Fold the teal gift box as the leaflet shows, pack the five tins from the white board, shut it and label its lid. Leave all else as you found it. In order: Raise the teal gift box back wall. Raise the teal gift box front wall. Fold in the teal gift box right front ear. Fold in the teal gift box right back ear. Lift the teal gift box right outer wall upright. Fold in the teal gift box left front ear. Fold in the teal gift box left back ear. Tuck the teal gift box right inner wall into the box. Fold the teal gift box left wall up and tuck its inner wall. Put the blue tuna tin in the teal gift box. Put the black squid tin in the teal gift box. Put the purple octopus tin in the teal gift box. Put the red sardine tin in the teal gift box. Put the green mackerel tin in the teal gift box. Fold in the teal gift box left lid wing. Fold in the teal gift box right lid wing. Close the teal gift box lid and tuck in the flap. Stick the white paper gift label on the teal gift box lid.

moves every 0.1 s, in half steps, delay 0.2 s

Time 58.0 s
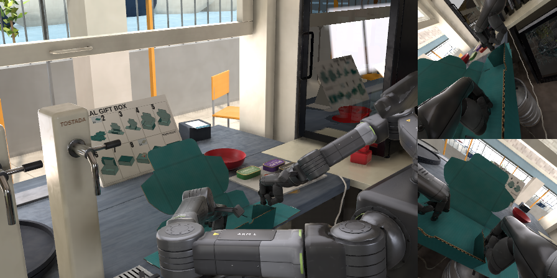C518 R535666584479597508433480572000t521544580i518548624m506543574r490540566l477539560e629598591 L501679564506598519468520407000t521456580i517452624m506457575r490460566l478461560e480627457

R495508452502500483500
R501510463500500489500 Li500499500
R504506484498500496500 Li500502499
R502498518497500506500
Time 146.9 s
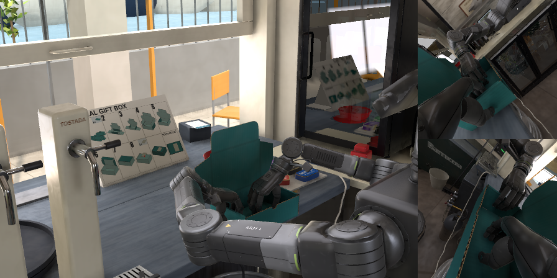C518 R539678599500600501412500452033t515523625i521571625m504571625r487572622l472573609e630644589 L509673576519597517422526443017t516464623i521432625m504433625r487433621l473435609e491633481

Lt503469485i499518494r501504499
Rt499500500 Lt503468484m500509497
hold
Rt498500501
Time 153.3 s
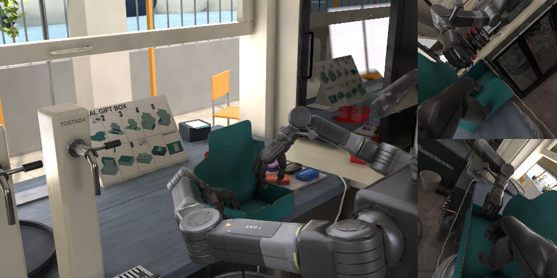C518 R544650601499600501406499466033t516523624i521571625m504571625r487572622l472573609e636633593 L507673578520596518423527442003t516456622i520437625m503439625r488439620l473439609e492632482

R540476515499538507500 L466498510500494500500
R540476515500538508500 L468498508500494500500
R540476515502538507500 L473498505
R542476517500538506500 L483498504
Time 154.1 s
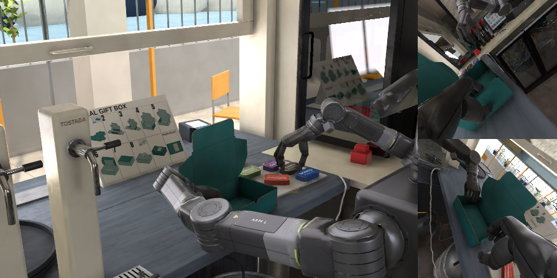C518 R560642609490599503402489518033t516523624i521571625m504571625r487572622l472573609e659630592 L497673581517597517425524438003t516456622i520437625m503439625r488439620l473439609e497629490

R524484509500522506500 L503510500480500519500
L501514499484500518500
L501514496489500512500i499518493m501508497r499501500l499501500
hold
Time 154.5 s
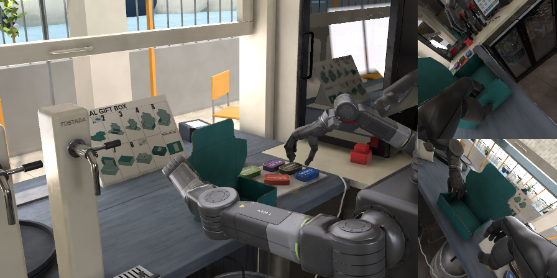C518 R567638612487599506408485537033t516523624i521571625m504571625r487572622l472573609e664629590 L497673582503600504423505436003t517456622i522437625m504439624r488440620l474440609e501624495

hold
hold
L498514493
R511498500500506497500t499494500i500506500m500506500r500506500l500506500 L500510494t499487494i499509497m500504499
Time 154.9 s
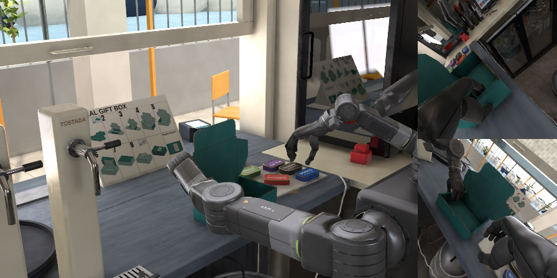C518 R566638612487599506408486537033t516523624i521571625m504571625r487572622l472573609e664629591 L497673582500600502423501436003t517457622i522438625m505439624r487440620l472440609e502623496

R530502503500516497500t499489500i500512500m500511500r500512500l501509500 L501502496500500500500t500501500i500501500m500501500
R547502505499524499500t500484500i500516500m500516500r500514500l500516500 L501498496i500499500m500499500r500499500l500499500
R557504506499528499500t500483500i500516500m500516500r500516500l500516498 Lt500501500i500498500m500498500r500498500l500498500
R558502505499528499500i500511500 L501482496t500501500i500498500m500497500r500497500l500497500
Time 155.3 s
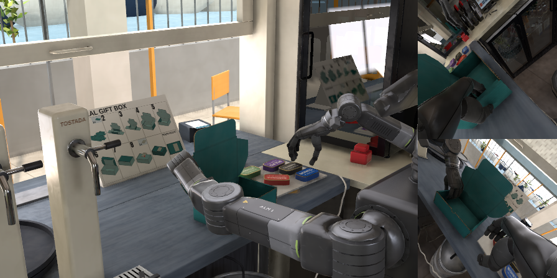C518 R571639614488599506412487545054t515513624i521582625m504581625r487582622l473583609e668628589 L497673582500600502423501436006t517459623i522437625m505439624r487441620l472440609e502623496

R557502503497526497500 L501452496t500502500i500497500m500497500r500496500l500496500
R557502503497526497500 L501424496t499515501i500491500m500491500r500490501l500489500e499456501
R555502505498526496500 L500414494t498521501i500487500m500487501r500488501l500486500
R555504505498526496500 L492420485503492500500t498518501i499491500m500490501r500490501
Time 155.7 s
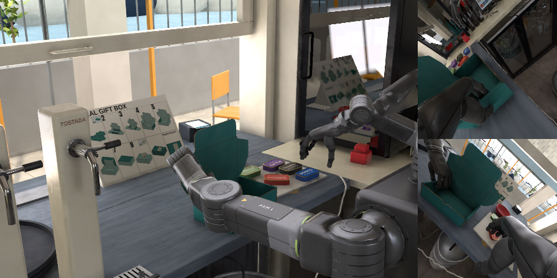C518 R583640615491599506421489561076t515501624i521593625m504592625r487593622l473592608e678626585 L497665582500600502423501436015t517463623i522432625m505434624r487435620l472435609e501619495

R556502508500526497500 L482428467506482497500t499510501i499497500m499496501r500494501l500493500
R554502506499528499500 L467442445507470495500i499502500
R552502502499528499500 L461454434510464493500
R554502504497526497500 L459464432511462494500t500501500e436486389
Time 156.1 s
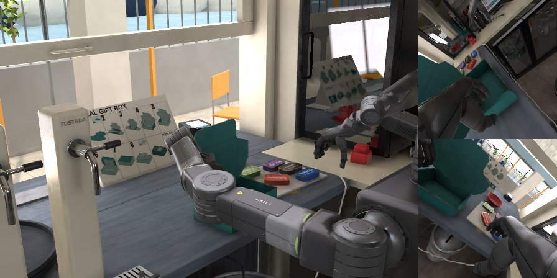C518 R594641617493600507434490574077t515501624i521593625m504592625r487593622l473592608e686623581 L494651577500600504431503428041t515481624i521424625m504425625r487425622l472423609e492613485

R557502506498526496500e536478473 L461466434511462494500e450486392
R547502505497522497500 L462466435510462495500
L463464436511462494500
R506502500 L461470434510462493500
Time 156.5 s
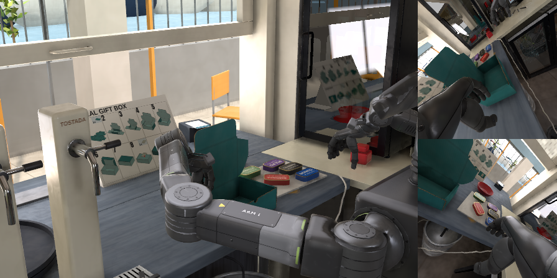C518 R605641619496600507448492585077t515501624i521593625m504592625r487593622l473592608e693619576 L486644564502599512452511413041t515481624i521425625m504425625r487425622l472422609e481611463

L459470432510464493500
L458466434510464495500
L461466434510462495500e494484413
R501496496 L462466435510462495500e499484412
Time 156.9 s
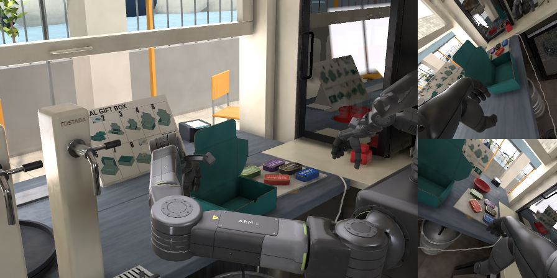C518 R605642619496600506449493586077t515501624i521593625m504592625r487593622l473592608e693619576 L478639552502598519476519405041t515482624i521425625m504425625r487425622l472422609e477609444

L463466434511462494500e504486414
L470474447507470495500
L483484471503484497500
hold
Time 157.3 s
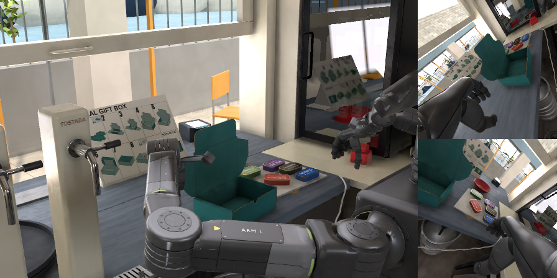C518 R605642619496600506449493586077t515501624i521593625m504592625r487593622l473592608e693619576 L471632540499597526501526403041t515482624i521425625m504425625r487425622l472422609e478607428

L500500500500500500500
hold
L500498497
hold
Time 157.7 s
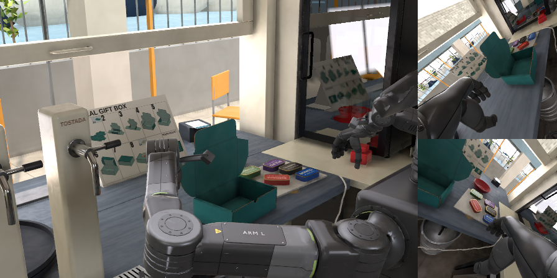C518 R605642619497600506449493586077t515501624i521593625m504592625r487593622l473592608e693619576 L471632540499597526503526404041t515482624i521425625m504425625r487425622l472422609e478607428

hold
L498498496
L497498494
hold
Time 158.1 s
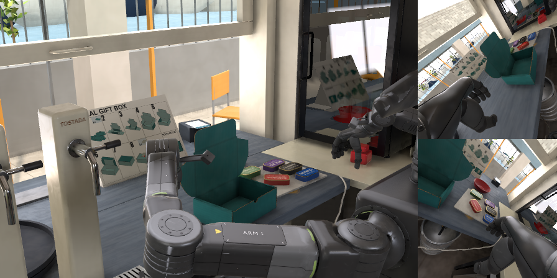C518 R605642619496600506449493586077t515501624i521593625m504592625r487593622l473592608e693619576 L471632539499597526503526404041t515482624i521425625m504425625r487425622l472422609e478607427

hold
hold
B500499501
B502493505
B505483513
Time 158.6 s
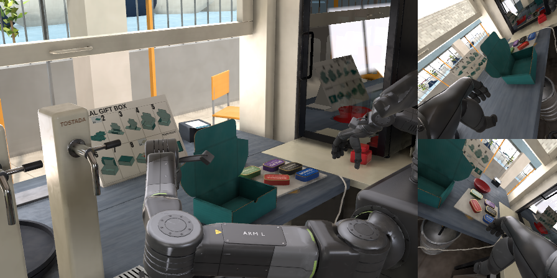C518 R605642619497600506449493586077t515501624i521593625m504592625r487593622l473592608e693619576 L470632539499597526503526404041t515482624i521425625m504425625r487425622l472422609e478607427

B508470522
R506504508500500500500 B511460530
L509496511 B514451536
B516445541
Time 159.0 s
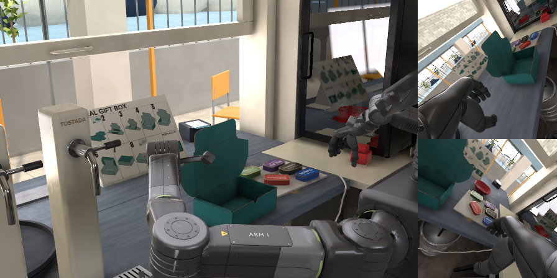C518 R603641625496600506445493583077t515501624i521593625m504592625r487593622l473592608e693619590 L471632539498596527507527404041t515482624i521425625m504425625r487425622l472422609e487607430

B518441544
R497498500 B518442545
B517443543
B515448539
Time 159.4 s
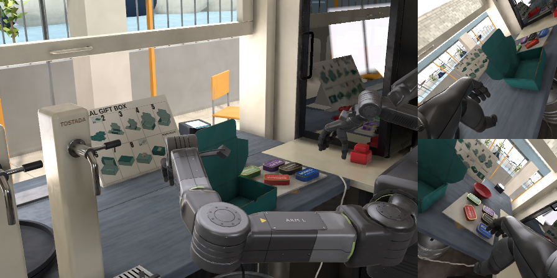C518 R598642646496600506436493576077t515501624i521593625m504592625r487593622l473592608e690619622 L477631545495597526518526405041t515482624i521425625m504425625r487425622l472422609e505607437

B513455534
B510465527
B507475519
B504488509
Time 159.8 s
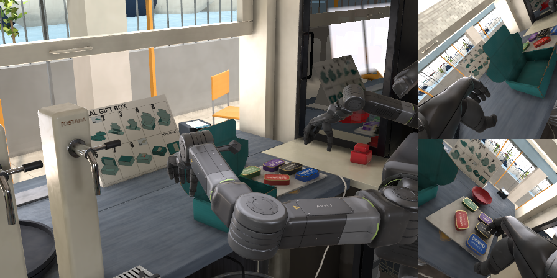C518 R590642664495600505428493569077t515501624i521593625m504592625r487593622l473592608e684619647 L481632551492597525528526408041t515482624i521425625m504425625r487425622l472422609e519607444

hold
hold
hold
hold
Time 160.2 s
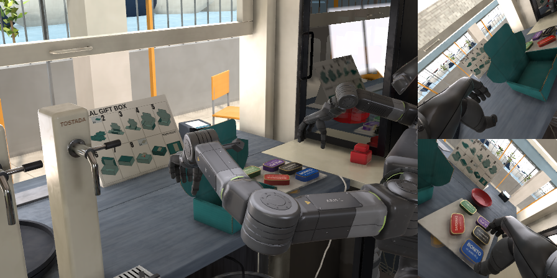C518 R587642667495600505426493567077t515501624i521593625m504592625r487593622l473592608e683619651 L481632551492597525531526409041t515482624i521425625m504425625r487425622l472422609e521607446

hold
hold
hold
hold
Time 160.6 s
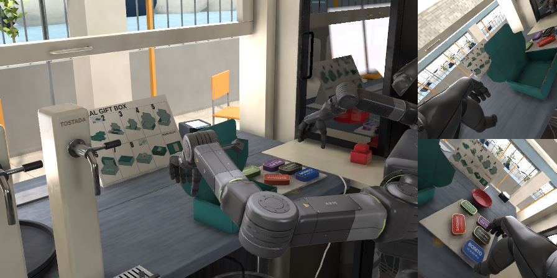C518 R587642666495600505426493567077t515501624i521593625m504592625r487593622l473592608e683619651 L481632551492597525531526408041t515482624i521425625m504425625r487425622l472422609e521607446

hold
hold
hold
E488500
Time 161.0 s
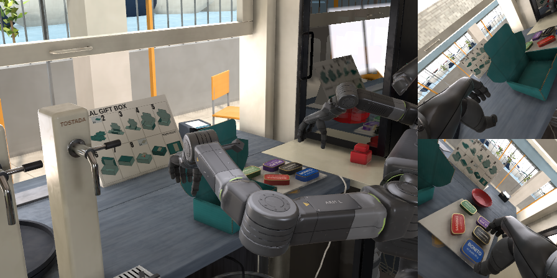C518 R587642666495600505426493567077t515501624i521593625m504592625r487593622l473592608e683619651 L481632551492597525531526408041t515482624i521425625m504425625r487425622l472422609e521607446

E462500
E433500
E414500
E418500
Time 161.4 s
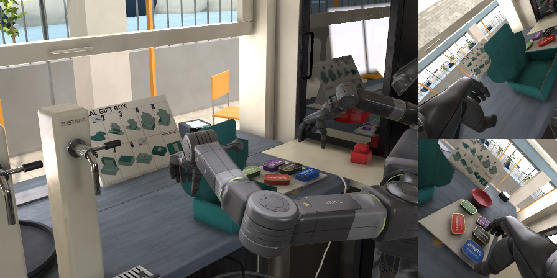C518 R587642667495600505426493567077t515501624i521593625m504592625r487593622l473592608e683619651 L481632551492597525531526408041t515482624i521425625m504425625r487425622l472422609e521607446

E442500
hold
hold
hold
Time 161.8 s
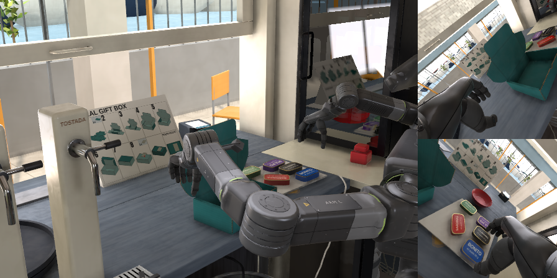C518 R587642666495600505426493567077t515501624i521593625m504592625r487593622l473592608e683619651 L481632551492597525531526408041t515482624i521425625m504425625r487425622l472422609e521607446

hold
hold
hold
R494530523508506481500
R488564543517510466500
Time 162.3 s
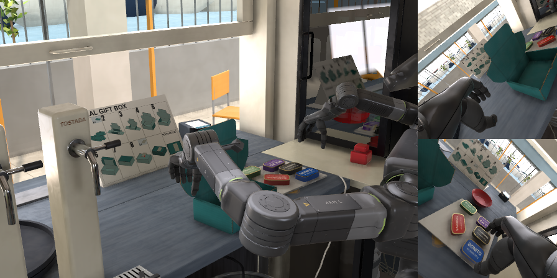C518 R587642666495600505426493567077t515501624i521593625m504592625r487593622l473592608e683619651 L481632551492597525531526409041t515482624i521425625m504425625r487425622l472422609e521607446

R486586547517510463500
R490586535512508474500
R497584518508504486500
R502576504
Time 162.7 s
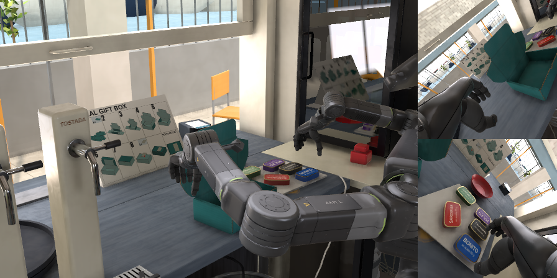C518 R585656675516598514430501571077t515501624i521593625m504592625r487593622l473592608e672625654 L480632551492597525531526408041t515482624i521425625m504425625r487425622l472422609e521607446

R504546498
hold
hold
R498498499
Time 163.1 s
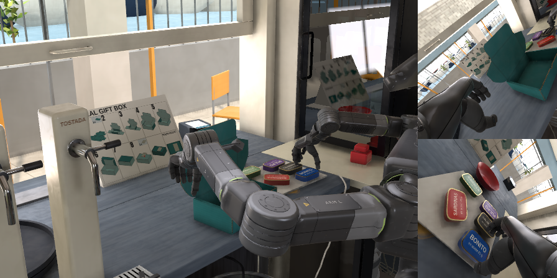C518 R586666676518597516430502571077t515501624i521593625m504592625r487593622l473592608e673627654 L481632551492597525531526409041t515482624i521425625m504425625r487425622l472422609e521607446

hold
R502506497
R507520493500502500500
R509532491
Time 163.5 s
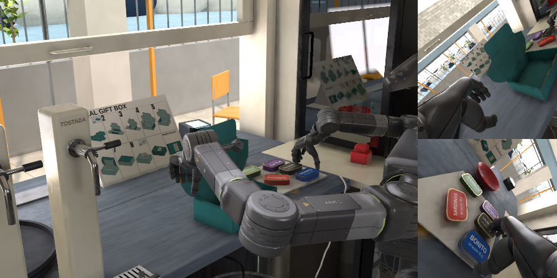C518 R585667676518597516430502571077t515501624i521593625m504592625r487593622l473592608e673628654 L481632551492597525531526408041t515482624i521425625m504425625r487425622l472422609e521607446

R506534492500502500500
R504530495
R502528497 L501498498
R501520498
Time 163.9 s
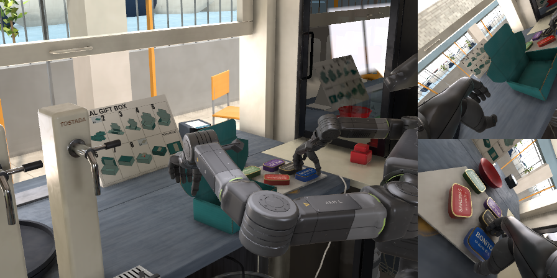C518 R586673675519597515431502572077t515501624i521593625m504592625r487593622l473592608e674629653 L481632551492597525531526408041t515482624i521425625m504425625r487425622l472422609e521607446

R501510498
Rm501501500
hold
hold
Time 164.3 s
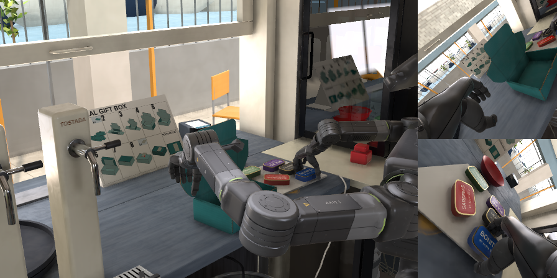C518 R586676675518597516431501572077t515501624i521593625m504592625r487593622l473592608e674629653 L481632551492597525531526409041t515482624i521425625m504425625r487425622l472422609e521607446

R498500503t500505500i500495500m500494500r500495500l500494501
R493500507t500511500i500489500m500489500r500489500l500488501
Rt500512500i500488500m500488500r500488500l499489500
Rt500511500i500488500m500488500r500488500
Rt500510500i500488500m500488500r500488500l499493499
Rt500503500i500499500m500501500r500496500l500499500
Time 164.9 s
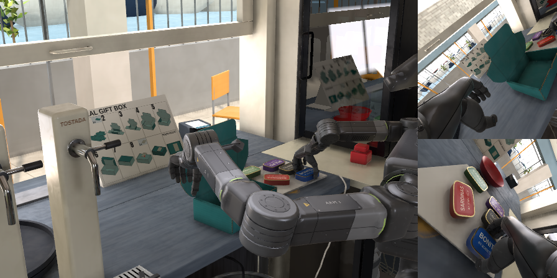C518 R585676676518597516431501572055t515511624i521582625m504581625r487582622l473579609e673630653 L481632551492597525531526409041t515482624i521425625m504425625r487425622l472422609e521607446

Rt501514498i500496499m501500499r500498499
Rt502525496i500492498m501498499r500500499
Rt502527495i499488498m500495499r501497499
Rt501527495i499484498m500491499l500499500
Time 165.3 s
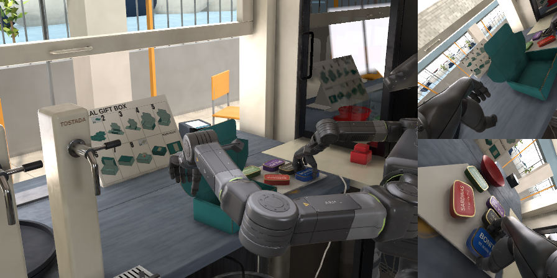C518 R585676676519597515431502572051t515513624i521580625m504579625r487578622l472578609e673630654 L481632551492597525531526409041t515482624i521425625m504425625r487425622l472422609e521607446

Rl500497500
Ri500483498
hold
R502498501i500484498
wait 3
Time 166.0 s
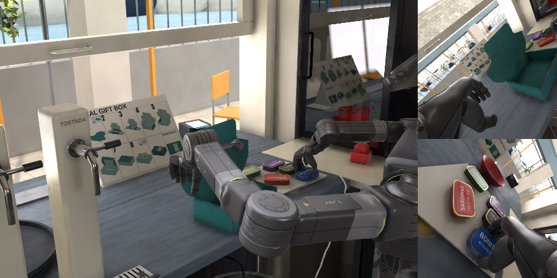C518 R585676676518597515431502572050t516513624i521579626m504578625r488577621l472575609e673630654 L481632551492597525531526409041t515482624i521425625m504425625r487425622l472422609e521607446

R501462498
R501424498
R500396497
R493400490500496500500
R472416467500482500500e469488509
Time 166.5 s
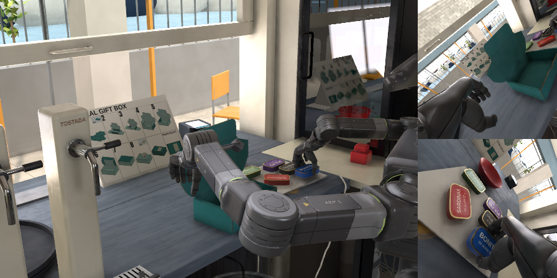C518 R585667676518597515431502572050t516513624i521579626m504578625r488577621l472575609e672628654 L481632551492597525531526408041t515482624i521425625m504425625r487425622l472422609e521607446

R449440444500466500500
R429468424501454498500
R420488415501448498500
R417498410500446500500
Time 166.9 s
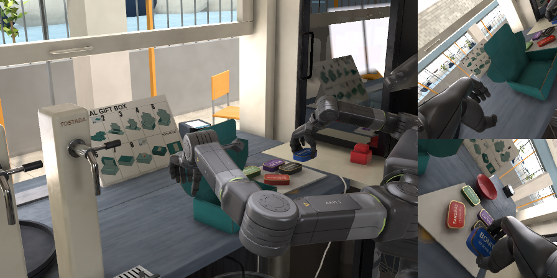C518 R579653669516597518421502561050t516513624i521579626m504578625r488577621l472575609e664627656 L481632551492597525531526408041t515482624i521425625m504425625r487425622l472422609e521607446

R418498411499446502500
R417498413499446502500
R420498413500446500500
R419498414500446500500t500527494r500497500
